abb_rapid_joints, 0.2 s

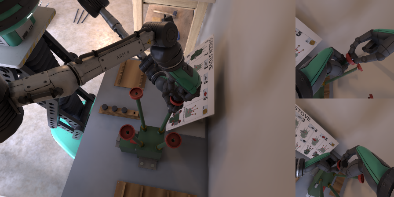R joints 92 35 -100 88 63 -70 57, 561 -141 397, -14 -13 -98, 99 0 -15, 19, tips 15 31 124, 24 63 125, 8 68 125, -10 41 58, -21 41 52. L joints 35 2 -53 52 -13 21 142, 554 -168 345, 1 -99 13, -99 1 14, 0, tips 16 -47 121, 24 -52 126, 5 -42 121, -10 -43 56, -22 -42 51. Torso joints 450. Base. Camera 511 -445 883, -7 49 -87, 99 17 2
T_ROB_R: MoveAbsJ [91.7,35.4,-100.3,88.2,63.3,-69.7,56.7], vmax, fine, tool0;
T_ROB_R: g_MoveTo 19.4;
T_ROB_R: Set_thumb [15.1,31.0,123.8];
T_ROB_R: Set_index [24.4,63.2,124.7];
T_ROB_R: Set_middle [7.5,67.7,125.0];
T_ROB_R: Set_ring [-9.6,40.8,57.7];
T_ROB_R: Set_little [-21.3,40.9,52.4];
T_ROB_L: MoveAbsJ [35.1,2.2,-52.8,52.1,-13.4,21.0,142.4], vmax, fine, tool0;
T_ROB_L: g_MoveTo 0.0;
T_ROB_L: Set_thumb [16.5,-46.7,121.1];
T_ROB_L: Set_index [24.3,-52.2,125.7];
T_ROB_L: Set_middle [5.2,-42.2,120.7];
T_ROB_L: Set_ring [-10.4,-42.9,55.6];
T_ROB_L: Set_little [-22.0,-41.9,50.8];
Set_torso [450.4];
Set_base [0.0,0.0,0.0];

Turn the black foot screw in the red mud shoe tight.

T_ROB_R: MoveAbsJ [91.1,25.9,-100.9,82.0,57.9,-87.5,83.8], vmax, fine, tool0;
T_ROB_R: g_MoveTo 4.6;
T_ROB_R: Set_thumb [19.1,62.0,109.8];
T_ROB_R: Set_index [21.4,48.2,119.7];
T_ROB_R: Set_middle [5.5,48.7,117.0];
T_ROB_R: Set_ring [-10.6,41.8,56.7];
T_ROB_R: Set_little [-21.3,41.7,51.7];
T_ROB_L: MoveAbsJ [34.5,3.7,-52.5,53.4,-13.3,20.9,142.6], vmax, fine, tool0;
T_ROB_L: Set_thumb [21.6,-78.8,100.5];
T_ROB_L: Set_index [17.5,-29.7,114.4];
T_ROB_L: Set_middle [4.6,-31.6,113.7];
T_ROB_L: Set_ring [-10.6,-43.2,55.4];
T_ROB_L: Set_little [-21.6,-41.9,50.8];
Set_base [-0.1,-0.1,0.0];
